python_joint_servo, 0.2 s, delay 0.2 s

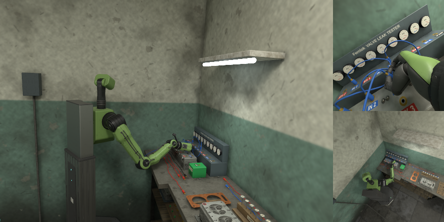R joints 23 20 92 -46 91, 701 -306 918, 81 38 -44, 44 -90 4, 2, tips 16 34 107, 19 56 110, 6 46 61, -10 44 54. Torso joints 636. Base. Camera -681 -1426 1513, 69 71 -16, 72 -69 5
arm.servo_j([0.396, 0.342, 1.601, -0.800, 1.586])
arm.gripper.move(0.002)
arm.move_thumb(0.016, 0.034, 0.107)
arm.move_index(0.019, 0.056, 0.110)
arm.move_middle(0.006, 0.046, 0.061)
arm.move_ring(-0.010, 0.044, 0.054)
torso.move(0.636)
base.move(0.000, 0.000, 0.000)

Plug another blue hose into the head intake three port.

arm.servo_j([0.404, 0.338, 1.583, -0.788, 1.586])
arm.gripper.move(0.000)
arm.move_thumb(0.019, 0.049, 0.099)
arm.move_index(0.021, 0.041, 0.100)
arm.move_middle(0.006, 0.046, 0.062)
arm.move_ring(-0.010, 0.044, 0.055)
